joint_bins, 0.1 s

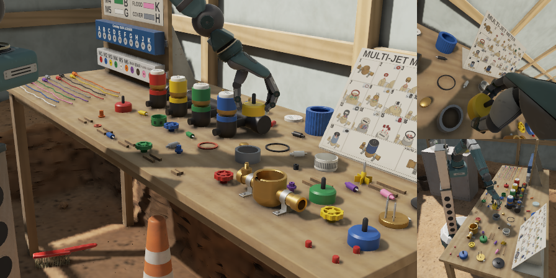R joints 70 47 90 6 0, 303 -612 154, 0 0 -100, 35 -94 0, 51, tips 15 13 124, 24 79 125, 6 80 125. Torso joints 724. Base. Camera -943 -1023 504, 87 37 -32, 39 -92 1

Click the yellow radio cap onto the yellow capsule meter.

120 123 138 122 127 97 128 128 128 128 128 128 128 128 128 128 128 128 128
